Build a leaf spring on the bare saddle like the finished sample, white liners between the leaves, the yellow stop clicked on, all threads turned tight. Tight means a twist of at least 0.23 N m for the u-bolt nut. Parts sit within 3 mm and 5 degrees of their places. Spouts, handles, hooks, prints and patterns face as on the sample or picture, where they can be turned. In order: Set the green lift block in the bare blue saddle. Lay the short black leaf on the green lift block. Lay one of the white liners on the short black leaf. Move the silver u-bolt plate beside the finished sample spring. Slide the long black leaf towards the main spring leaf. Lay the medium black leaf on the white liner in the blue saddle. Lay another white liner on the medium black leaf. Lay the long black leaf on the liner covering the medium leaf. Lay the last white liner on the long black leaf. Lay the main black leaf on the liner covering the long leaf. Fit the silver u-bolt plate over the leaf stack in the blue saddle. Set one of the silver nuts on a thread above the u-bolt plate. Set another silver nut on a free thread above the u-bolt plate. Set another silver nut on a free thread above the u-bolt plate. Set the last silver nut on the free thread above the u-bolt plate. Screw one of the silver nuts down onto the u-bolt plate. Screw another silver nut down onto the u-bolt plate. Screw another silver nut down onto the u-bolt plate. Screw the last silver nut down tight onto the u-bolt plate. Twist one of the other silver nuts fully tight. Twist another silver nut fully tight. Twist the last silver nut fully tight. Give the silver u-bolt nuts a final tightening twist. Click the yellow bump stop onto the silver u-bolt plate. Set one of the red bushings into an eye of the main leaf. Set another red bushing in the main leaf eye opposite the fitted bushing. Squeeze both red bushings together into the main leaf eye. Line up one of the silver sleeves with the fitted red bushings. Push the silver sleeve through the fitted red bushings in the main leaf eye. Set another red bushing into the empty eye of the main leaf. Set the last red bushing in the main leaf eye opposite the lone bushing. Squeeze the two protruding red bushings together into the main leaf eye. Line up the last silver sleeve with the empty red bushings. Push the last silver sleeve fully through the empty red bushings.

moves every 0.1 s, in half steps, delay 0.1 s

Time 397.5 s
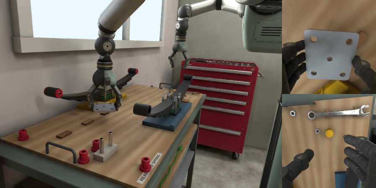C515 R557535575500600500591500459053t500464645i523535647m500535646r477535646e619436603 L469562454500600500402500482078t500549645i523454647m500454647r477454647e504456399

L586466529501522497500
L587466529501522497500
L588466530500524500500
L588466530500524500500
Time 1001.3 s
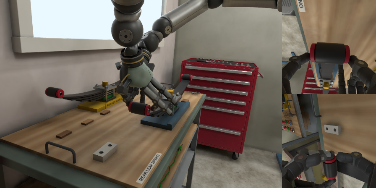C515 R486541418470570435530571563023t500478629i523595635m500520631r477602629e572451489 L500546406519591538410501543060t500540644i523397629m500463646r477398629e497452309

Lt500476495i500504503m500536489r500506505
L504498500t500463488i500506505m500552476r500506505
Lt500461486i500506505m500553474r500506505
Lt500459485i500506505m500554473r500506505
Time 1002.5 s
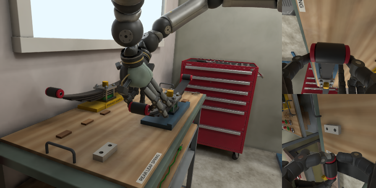C515 R486541418470570435530571563023t500478629i523595635m500520631r477602629e572451489 L500546406519591538410501543054t500538644i523416642m500466646r477416643e497452309

Li500504502
hold
Li500502501m500546480r500495497
hold
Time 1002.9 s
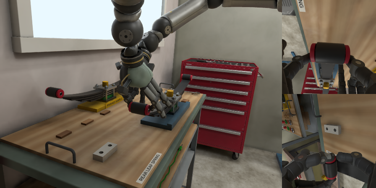C515 R486541418470570435530571563023t500478629i523595635m500520631r477602629e572451489 L500546406519591538410501543054t500538644i523421645m500466646r477416643e497452309

hold
Li500501500
hold
hold
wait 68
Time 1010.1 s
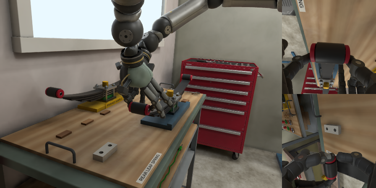C515 R486541418470570435530571563023t500478629i523595635m500520631r477602629e572451489 L500546406519591538410501543058t500539645i523422645m500464647r477412640e497452309

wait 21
Lt500474493m500537488
Lt500491499m500513498
Lt500501500m500500501
Lm500499500
hold
Lt500500499
Lt500502500m500498500
L502498499t500506500i500492496m500493500r500495497
Lt500511501i500484491m500488500r500494496
Lt500508501i500483490m500491500r500489491
Lt500504500i500484489r500491493
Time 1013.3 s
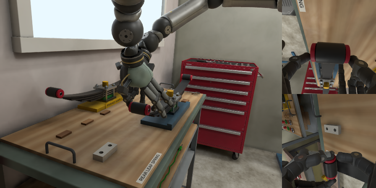C515 R486541418470570435530571563023t500478629i523595635m500520631r477602629e572451489 L500546406519591538410501543074t500547645i523412640m500455647r477408638e497452309

Lm500499500r500492493
Li500493494r500495496
Li500496497
Li500497498r500497497
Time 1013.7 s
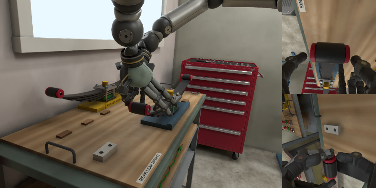C515 R486541418470570435530571563023t500478629i523595635m500520631r477602629e572451489 L500546406519591538410501543078t500549645i523400631m500453647r477400632e497452309

Lr500498498
hold
R503494501 L502494499r500497497
R504468505500502500500 L501470497
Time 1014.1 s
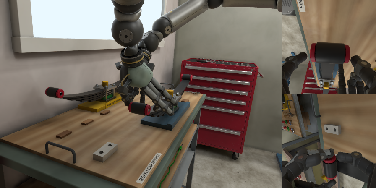C515 R486541418470570435530571563023t500478629i523595635m500520631r477602629e572450489 L500546406519591538410501543078t500549645i523397629m500453647r477400631e497452309

R508444512501506497500 L497444493498500501500
R522452543503516492500 L476444476491500504500
R536474572505526487500 L454462453484500508500
R542488591507530481500e554488539 L438474443482500508500
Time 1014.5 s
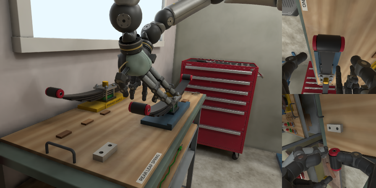C515 R489533424467572439539569561023t500478629i523595635m500520631r477602629e580443495 L496536402517592534410500543078t500549645i523397629m500453647r477400631e499445307

R543494597508534479500e557492537 L430478436478498510500e505464506
R542494595506534480500e552488531 L429482434478498510500e506464513
R544494594507534481500e549484525 L431482433478500510500
R544494594509534481500e549496525 L430482431478500510500
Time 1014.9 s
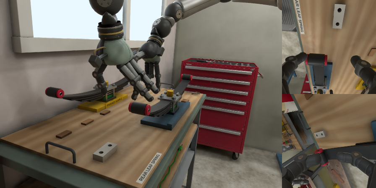C515 R498532446464580452563559551023t500478629i523595635m500520631r477602629e593440503 L480532387510598520409501542078t500549645i523397629m500453647r477400631e500437307

R544494594509534481500e546502523 L432482435478500510500
R545494596508534479500 L439484440480500509500
R542494595508534479500 L450486450483498510500
R541494593509534481500 L467490467488498508500
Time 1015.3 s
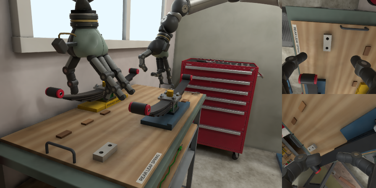C515 R508531468466588466582545534023t500478629i523596635m500520631r477602629e603439507 L465529373503600505409501542078t500549645i523397629m500453647r477400631e501433310

R543494592509534481500e524504509 L481494478493500503500
R544494594508534479500 L492498488
R542494595508534479500
R540492594509534481500
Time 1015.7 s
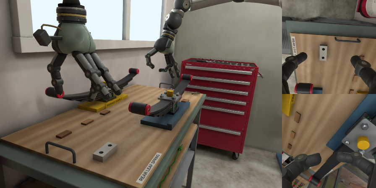C515 R517530489473594479594530513023t500478629i523596635m500520631r477602629e610439509 L461528369501600500409501542078t500549645i523397629m500453647r477400631e501432311

R541494593509534481500 L502498499
R542494595509536481500e493502499
R541494593509534481500e486504498
R541496593508534479500
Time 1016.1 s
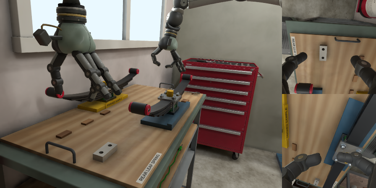C515 R526529511483598490598516488023t500478629i523596635m500520631r477602629e610439509 L461528370501600500409500542078t500549645i523397629m500453647r477400631e501432311

R539494592509534481500
R536494582509530482500
R532494569508526485500
R522496547506518489500
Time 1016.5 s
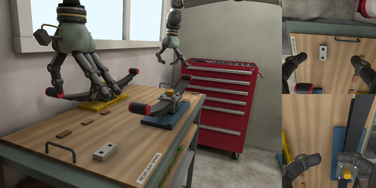C515 R535528531496600498594503465023t500478629i523596635m500520631r477602629e605439508 L461528370501600500409500542078t500549645i523397629m500453647r477400631e501432311

R513496527504510494500
R508498512501506497500
hold
hold
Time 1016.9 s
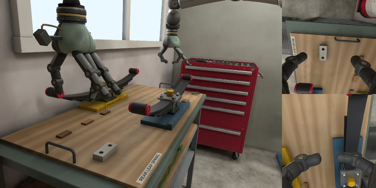C515 R537528537500600499591500458023t500478629i523596635m500520631r477602629e603439507 L461528370501600500409500542078t500549645i523397629m500453647r477400631e501432311

hold
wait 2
R500498496 L500500496
R499498494
L501500497
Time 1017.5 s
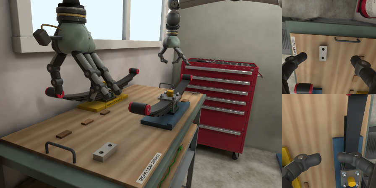C515 R537528536500600499591500458023t500478629i523596635m500520631r477602629e603439507 L461528369501600500409500542078t500549645i523397629m500453647r477400631e501432311

hold
hold
hold
hold
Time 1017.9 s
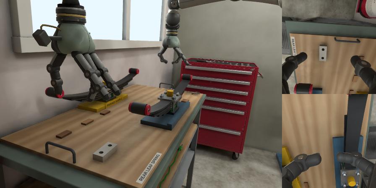C515 R537528536500600499591500458023t500478629i523596635m500520631r477602629e603439507 L461528369501600500409500542078t500549645i523397629m500453647r477400631e501432311

hold
hold
hold
hold
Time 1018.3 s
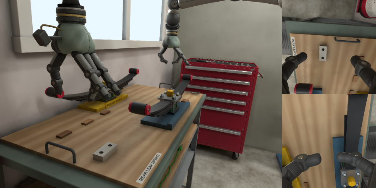C515 R537528536500600499591500458023t500478629i523596635m500520631r477602629e603439507 L461528369501600500409500542078t500549645i523397629m500453647r477400631e501432311

done
